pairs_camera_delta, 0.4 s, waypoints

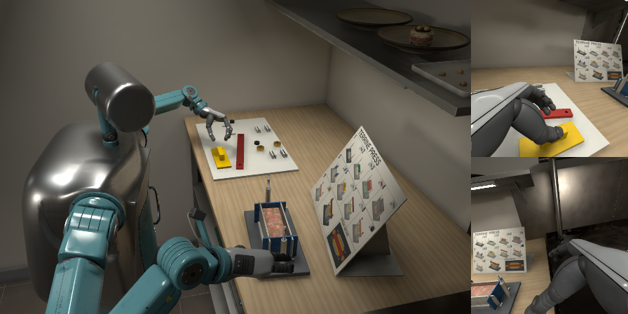R 49 208 891, 17 19 97, 98 10 -19, 96, tips 15 -12 123, 24 105 124, 6 106 125. L -63 -78 1732, 13 95 -27, -99 9 -14, 34, tips 15 -22 124, 24 -71 126, 7 -72 126. Base. Camera 893, 0 -87 -50

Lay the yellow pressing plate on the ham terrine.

R: position x=+0 y=+0 z=+0 thumb thumb_x=+0 thumb_y=+0 thumb_z=+0 index index_x=+0 index_y=+0 index_z=+0 middle middle_x=+0 middle_y=+0 middle_z=+0 | L: position x=-3 y=+4 z=+12 rotation rx=-0.3 ry=-2.4 rz=-0.9 grip=-1 thumb thumb_x=+0 thumb_y=+1 thumb_z=+0 index index_x=+0 index_y=+1 index_z=+0 middle middle_x=+0 middle_y=+0 middle_z=+0
